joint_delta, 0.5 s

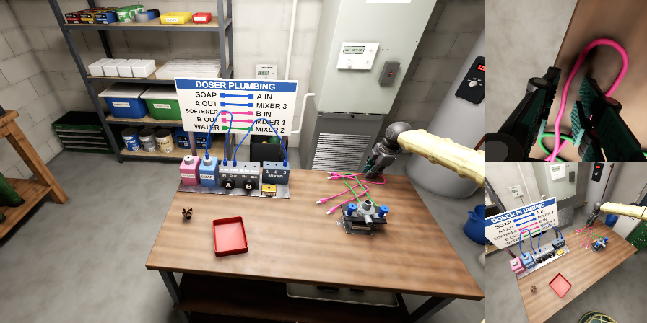R joints 77 67 90 68 91 67 101, 808 -716 31, 18 3 -98, -97 18 -17, 25. Torso joints 732. Camera 135 -25 732, 76 -13 -63, -17 -98 -1

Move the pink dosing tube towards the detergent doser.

R499498496506492494510500
